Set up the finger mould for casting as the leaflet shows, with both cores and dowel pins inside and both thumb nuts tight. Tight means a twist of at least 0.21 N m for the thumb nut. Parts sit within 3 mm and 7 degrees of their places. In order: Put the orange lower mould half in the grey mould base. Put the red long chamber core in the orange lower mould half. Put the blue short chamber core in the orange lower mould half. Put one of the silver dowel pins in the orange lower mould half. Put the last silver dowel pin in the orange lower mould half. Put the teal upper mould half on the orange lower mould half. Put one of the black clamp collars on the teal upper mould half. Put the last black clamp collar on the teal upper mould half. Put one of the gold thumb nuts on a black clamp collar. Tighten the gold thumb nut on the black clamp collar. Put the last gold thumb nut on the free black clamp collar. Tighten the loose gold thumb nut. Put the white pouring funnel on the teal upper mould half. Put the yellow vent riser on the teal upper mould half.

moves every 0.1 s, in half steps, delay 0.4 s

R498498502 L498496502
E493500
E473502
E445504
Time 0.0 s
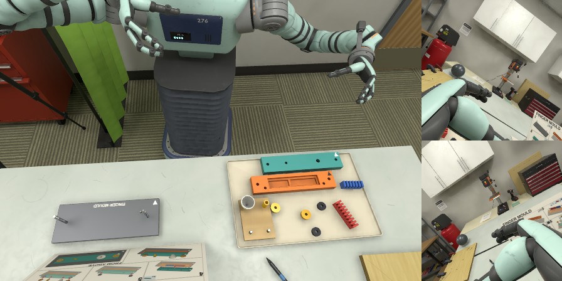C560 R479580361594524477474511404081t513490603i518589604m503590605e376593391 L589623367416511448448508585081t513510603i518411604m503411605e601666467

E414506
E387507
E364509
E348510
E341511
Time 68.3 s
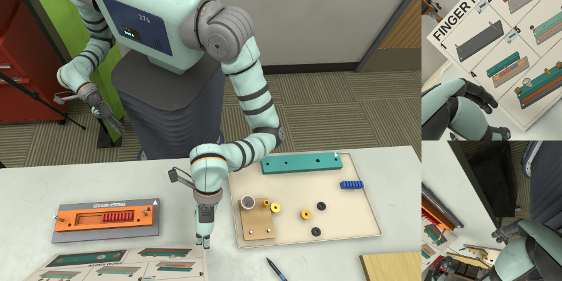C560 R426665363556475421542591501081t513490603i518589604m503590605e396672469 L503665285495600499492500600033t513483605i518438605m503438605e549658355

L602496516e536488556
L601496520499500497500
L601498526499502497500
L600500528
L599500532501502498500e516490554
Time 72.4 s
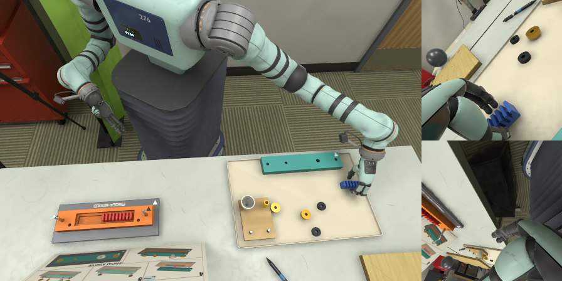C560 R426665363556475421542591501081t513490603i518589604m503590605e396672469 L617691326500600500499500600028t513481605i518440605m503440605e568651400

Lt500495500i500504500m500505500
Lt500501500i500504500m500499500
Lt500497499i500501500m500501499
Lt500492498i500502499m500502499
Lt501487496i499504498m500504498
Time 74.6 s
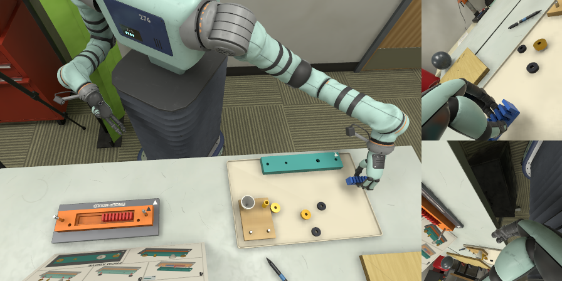C560 R426665363556475421542591501081t513490603i518589604m503590605e396672469 L617681326500600500499500600015t513474604i517445605m504446605e571647402

hold
L487480494
L472462484
L450460473
L429466459e495506496
L415472452e493510489
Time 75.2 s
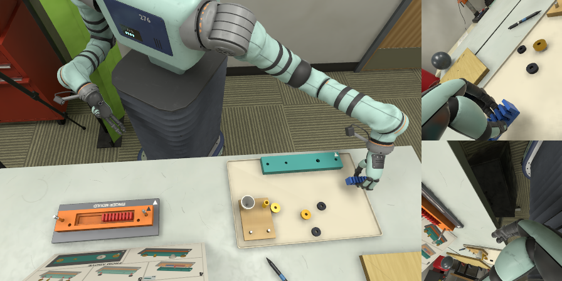C560 R426665363556476421542591501081t513490603i518589604m503590605e396672469 L616680325500600500499500600015t513474604i517445605m504446605e571647403

L407476450t499490497e494510485
L405480449e494512479
L404482448
L402484452
L401486456
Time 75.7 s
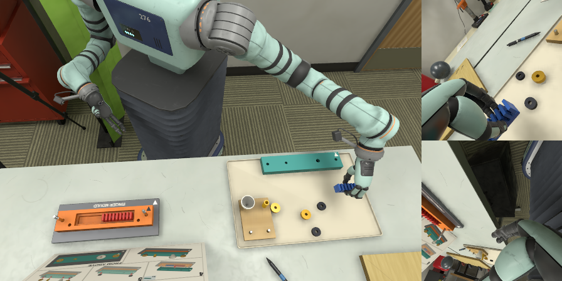C560 R426665363556475421542591501081t513490603i518589604m503590605e396672469 L596671314501600501499499600015t513474604i517446605m504446605e571648401

L400488458497500501500e491516459
L400488460e486518453
L397488461e488514449
L398490465e487512445
L396492469e483512444
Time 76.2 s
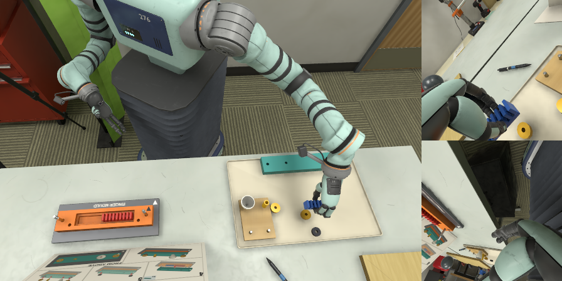C560 R426665363556476421542591501081t513490603i518589604m503590605e396672469 L569668301501600500499500600015t512474604i517446605m504446605e569651392

L396492471e478512440
L393492474e473512436
L393494479e465514435
L393492480498502499500t501490498i500506499m500505498e459516435
L394494483e452516437
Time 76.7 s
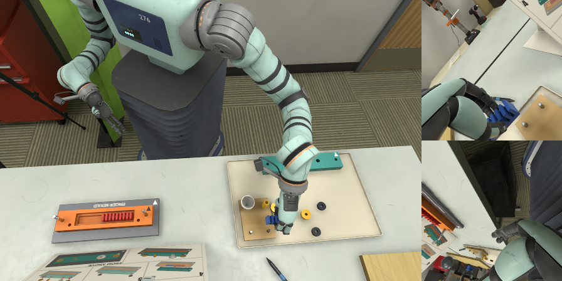C560 R426665363556476421542591501081t513490603i518589604m503590605e396672469 L541667291501600499499501600015t512474604i517446605m504446605e565654377

L392496489
L391496492
L392496495
L391498497
L392500501
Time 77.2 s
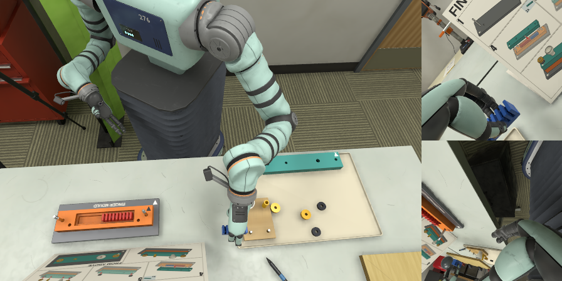C560 R426665363556476421542591501081t513490603i518589604m503590605e396672469 L511667286502600499499501600016t513474605i518446605m504446605e552658359

L391500505
L391500510498500499500
L392502512
L392504512
L394504515e420496486
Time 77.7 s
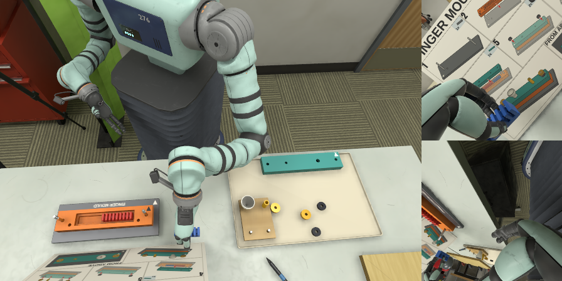C560 R426665363556476421542591501081t513490603i518589604m503590605e396672469 L480667285502600499499501600016t513474605i518446605m504446605e530663347

L394506519e424492489
L394506521e425490491
L395508523e426486494
L397512524e429482497
L401516523e436480497
